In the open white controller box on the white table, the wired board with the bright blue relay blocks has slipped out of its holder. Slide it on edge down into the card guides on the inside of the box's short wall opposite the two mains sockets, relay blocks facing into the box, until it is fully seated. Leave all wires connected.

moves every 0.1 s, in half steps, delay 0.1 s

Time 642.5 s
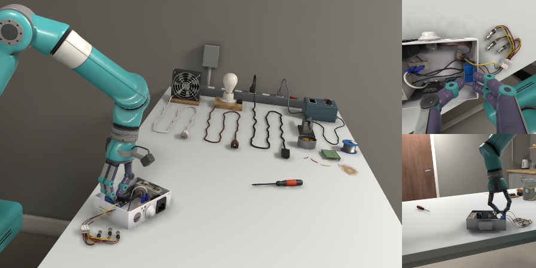C519 R464622500492599489443486419011t500487622i510513623m490511622e410537498

R500498500t500492500i500508500m500512502
R500486500t500483500i500516500m500523501
R500472500502500499500t500482500i500518500m500526500
R500458500505500496500m500513499
R499454498506500495500m500503499
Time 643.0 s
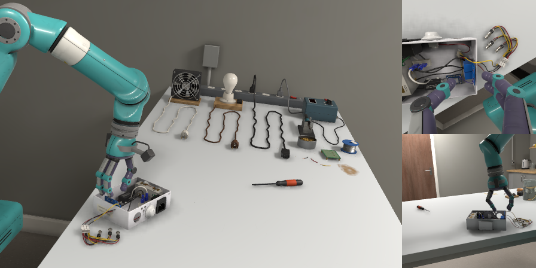C519 R464617500493599490443487419048t500470622i510529623m490534624e408536497

R499452498508500494500m500497500
R500454500509500496500
R500458500511500495500
R500464497510500493500
R499472498508500494500
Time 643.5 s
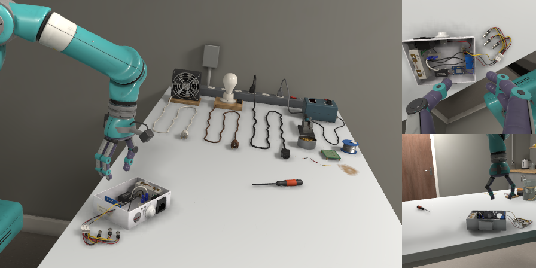C519 R464606500498600498443497418050t500467622i510532623m490532624e401533495

R500482500505502496500
hold
hold
hold
hold
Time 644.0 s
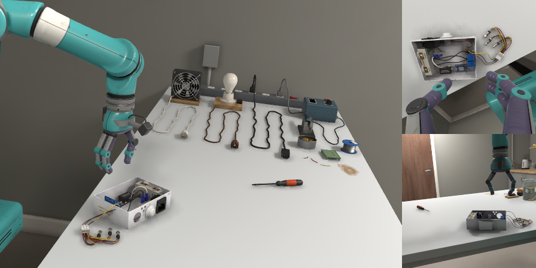C519 R464604500500600500442500419050t500467622i510532623m490532624e400533495

hold
hold
hold
hold
hold
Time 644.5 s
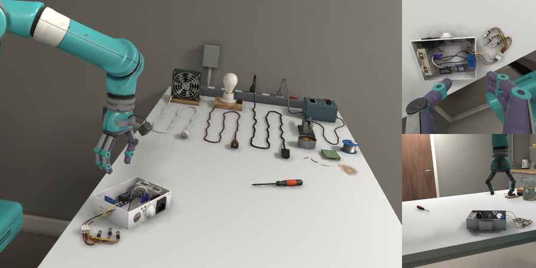C519 R464604500500600500442500419050t500467622i510532623m490532624e400533495

done
